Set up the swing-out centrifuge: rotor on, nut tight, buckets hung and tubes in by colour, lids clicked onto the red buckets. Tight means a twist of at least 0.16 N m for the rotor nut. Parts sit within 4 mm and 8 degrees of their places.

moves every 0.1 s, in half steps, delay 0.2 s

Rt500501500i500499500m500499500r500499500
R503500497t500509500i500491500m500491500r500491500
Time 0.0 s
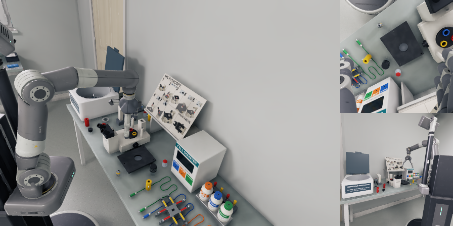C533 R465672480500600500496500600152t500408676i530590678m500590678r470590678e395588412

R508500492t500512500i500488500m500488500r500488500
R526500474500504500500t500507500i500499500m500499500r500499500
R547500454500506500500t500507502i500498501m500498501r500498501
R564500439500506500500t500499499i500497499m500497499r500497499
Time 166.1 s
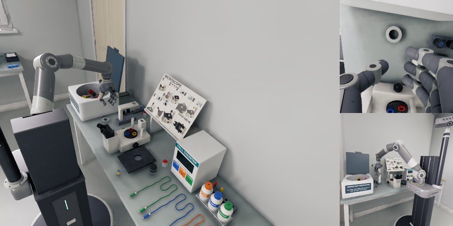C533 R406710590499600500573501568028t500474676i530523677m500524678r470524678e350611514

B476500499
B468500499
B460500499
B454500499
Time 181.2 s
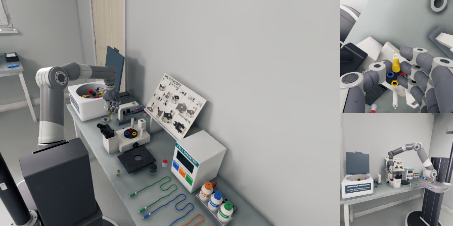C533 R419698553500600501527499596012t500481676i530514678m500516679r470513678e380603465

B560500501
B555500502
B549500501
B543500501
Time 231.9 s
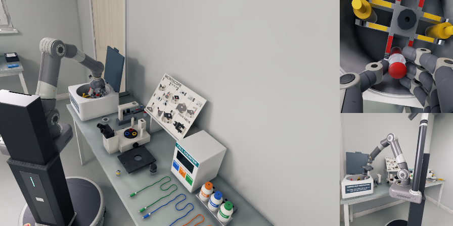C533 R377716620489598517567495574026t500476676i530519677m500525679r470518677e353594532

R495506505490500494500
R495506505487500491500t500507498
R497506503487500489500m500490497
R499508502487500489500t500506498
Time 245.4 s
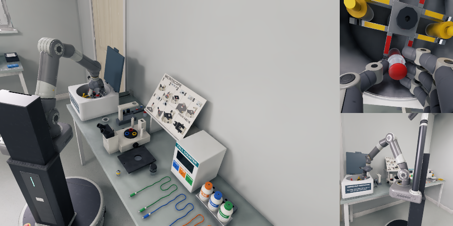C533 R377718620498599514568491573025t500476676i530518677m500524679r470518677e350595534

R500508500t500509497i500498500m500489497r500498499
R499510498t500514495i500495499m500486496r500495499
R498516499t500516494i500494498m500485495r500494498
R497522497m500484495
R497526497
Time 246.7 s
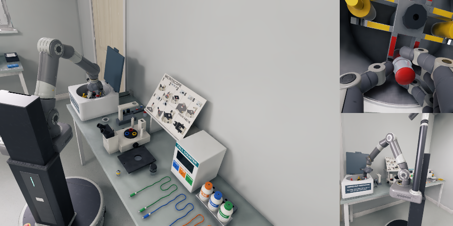C533 R376722618498599514568491573029t500483672i530516676m500536680r470515676e350595534

hold
Rt500501502m500480497r500500499
Rt500502501i500499499m500480496r500499499
Rt500503501m500479496
R498540501
R500536500t500504501i500499500m500478496r500499500
R501526502t500505500i500499500r500498500
R501516504
R501506504t500507499i500498499m500477495r500498499
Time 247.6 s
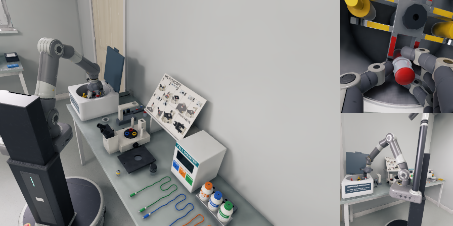C533 R376722619498599514568491573029t500483672i530516676m500535680r470516676e350595534

R501498504
R503496503t500510497r500498499
R501496504t500512496i500499500
R501498502t500513496i500498500
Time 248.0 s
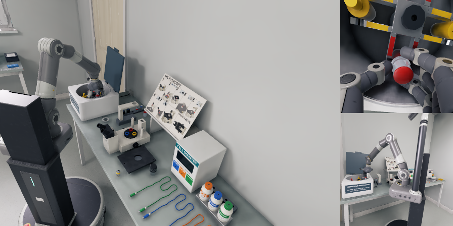C533 R376721619498599513568492573030t500480674i530514675m500533681r470514676e350595534

Rt500514495m500478495r500499500
Rt500514495m500477494r500498500
Rt500515494i500498499
Rt500514494m500476493
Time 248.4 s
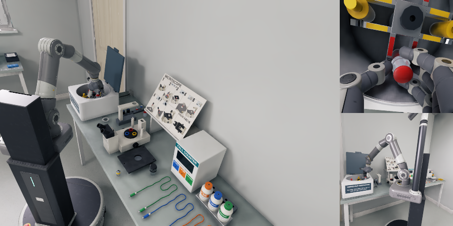C533 R376721619498599513568492573029t500482674i530513675m500534681r470513675e350595534

Rt500512496i500499500m500476494
Rt500510496i500502501m500478494r500502500
R500498500t500509497
R500496500t500509497m500479495r500502501
R500494500t500508497i500502501
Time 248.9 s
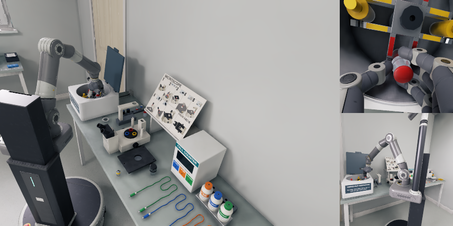C533 R376720619498599513568492573030t500481674i530513676m500534681r470513675e350595534

R500494500t500509497
R500496500t500509497m500481495r500501500
Rt500508497
Ri500501500m500482496
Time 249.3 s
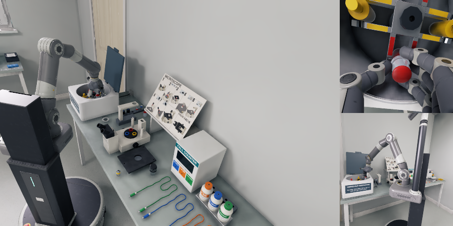C533 R376719619498599513568492573030t500480675i530514676m500533681r470514676e350595533

Rt500508497m500483496r500501500
Ri500501500
Rt500509496
Rt500510496
R496502499t500511496
R493504498i500499500m500482496r500499500
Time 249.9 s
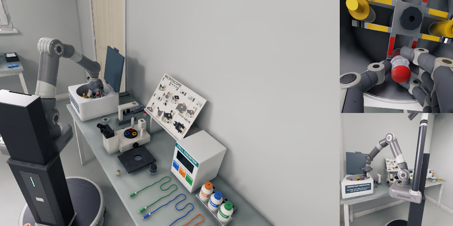C533 R376719619498599513568492573030t500480675i530515676m500533681r470515676e350595533

R495504497t500512496
R498504499t500511496
Rt500510496m500481495
R498504501500504500500t500508497i500501500m500481495r500501500
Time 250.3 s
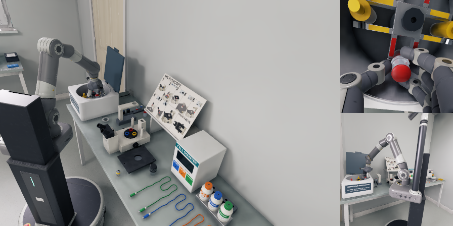C533 R375720619498599514568491573030t500481675i530515676m500534682r470514676e349595533

R500504500500506500500t500507497m500482495
R500502500500506500500t500505498m500486497
Rt500502499m500495499
Rt500499500m500501500
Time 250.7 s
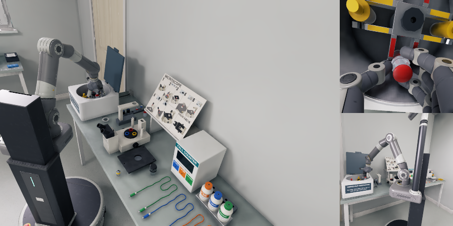C533 R375720619498599513570492571030t500480674i530515676m500534682r470515676e349595534

R502502499t500498500i500502500m500502500r500502500
Rt500497500i500503500m500503500r500503500
Rt500496500i500505500m500504499r500505500
Rt500488501i500514501m500505498r500514501
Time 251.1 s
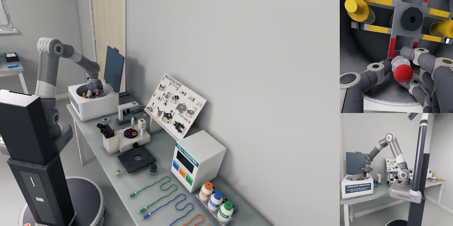C533 R375721619498599514571492570034t500479675i530516676m500536682r470516676e349595534

Ri500513501m500499497r500513501
Rt500491501i500510501m500495498r500510501
Ri500505501r500505501
R500498500m500496499
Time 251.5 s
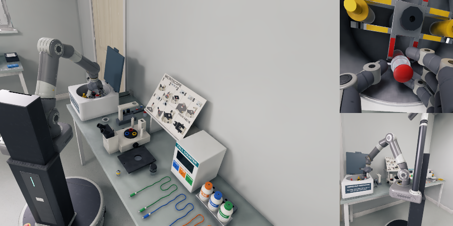C533 R375721619498599514571491570046t500469675i530529677m500538679r470529677e349595534

R500490500m500497499
R500478500t500499500i500501500m500497499r500501500
R501450498m500497499
R510424491500502500500m500499500
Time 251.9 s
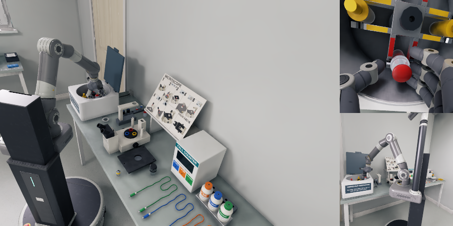C533 R375719619498599514571491570044t500466676i530532678m500534678r470532678e349594532

R536414471500508500500
R563422451498514501500
R591448437497520503500
R608476433497524503500
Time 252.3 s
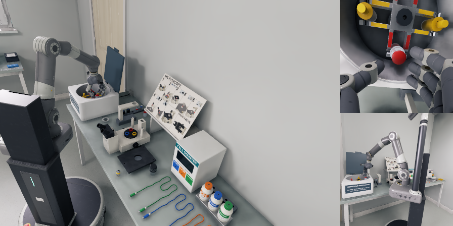C533 R383701613499599514574491566044t500466676i530532678m500533678r470532678e349590521

R614494441496526501500
R615500451496526501500
R613502466496526501500
R613500479496524501500
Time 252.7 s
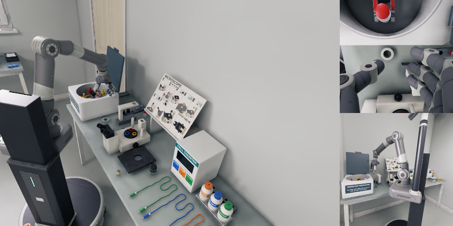C533 R407698600500599512586494551044t500466676i530532678m500533678r470532678e354590519

R612500494496524501500
R611500504496526501500
R611502519498526501500
R609502532498526501500
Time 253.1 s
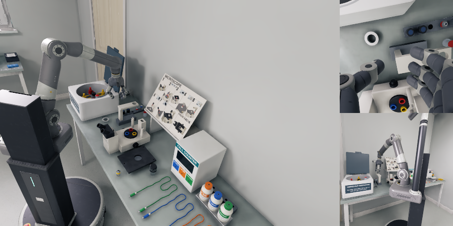C533 R429698598500600510593496536044t500466676i530532678m500533678r470532678e363595530

R608506545498526501500
R605514558500524500500
R597536564501522502500e588582556
R588554569501520502500e601590536
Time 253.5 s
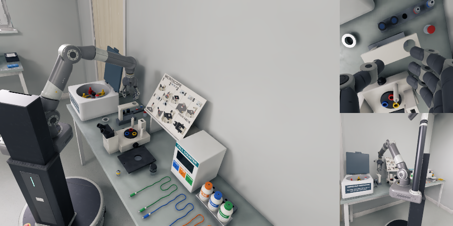C533 R456699608500600507599499515044t500466676i530532678m500533678r470532678e378609546

R579570567500518500500e596600531
R567582562502516499500e580608534
R547594551502512499500e559598525
R525598528e535564515
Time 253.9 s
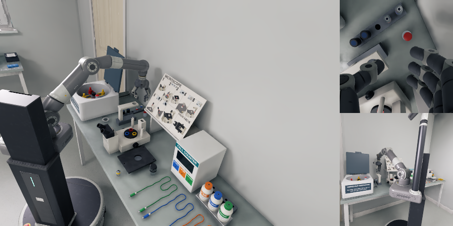C533 R473714622499600506600501501044t500466676i530532678m500533678r470532678e399632555

R509594510503502497500
R499586504
R497570503
R499546502
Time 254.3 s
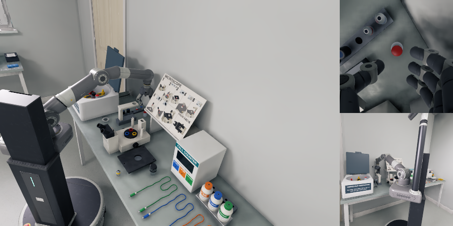C533 R477732625499600506600501498044t500466676i530532678m500533678r470532678e404644557

R498518501
R498504501
hold
hold
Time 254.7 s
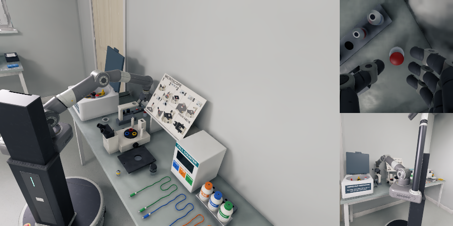C533 R476741626500600507600500498044t500466676i530532678m500533678r470532678e405645558

hold
R499510498
R501522498
R500530500
R500532500
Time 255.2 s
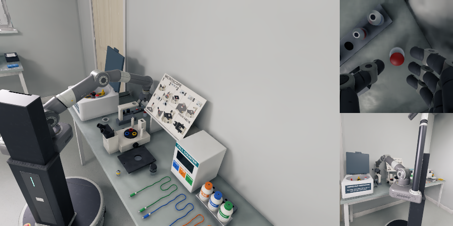C533 R476742625500600507600500498044t500466676i530532678m500533678r470532678e405646558

R499532502
R501528502
R501520502
R500510500
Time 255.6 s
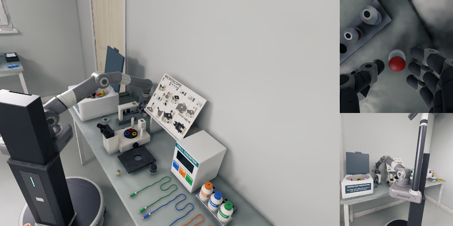C533 R476749626500600507600500498044t500466676i530532678m500533678r470532678e406650559

R500502500
hold
Rt500504500i500496500m500495500r500496500
Rt500512500i500488500m500488500r500488500
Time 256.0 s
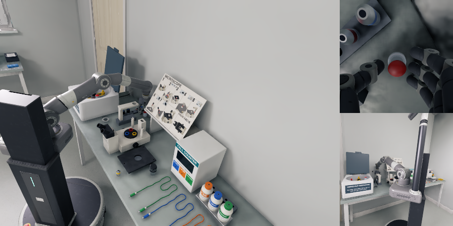C533 R476751626500600507600500498044t500466676i530532678m500533678r470532678e406650559

Rt500503500i500499500m500499500r500499500
Rt500502500i500498500m500498500r500498500
Rt500505500i500495500m500495500r500495500
Rt500504499i500496499m500496499r500496499
